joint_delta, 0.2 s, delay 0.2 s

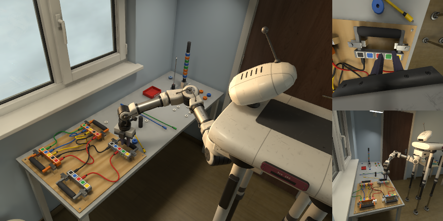R joints 41 103 -104 97 -78 75 127, 765 48 103, 0 -1 -100, -96 -28 0, 24. Torso joints 580. Base. Camera 6 824 1155, 44 -67 -60, -81 -59 7

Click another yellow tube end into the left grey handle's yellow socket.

R645503513595479497180500 B500500500
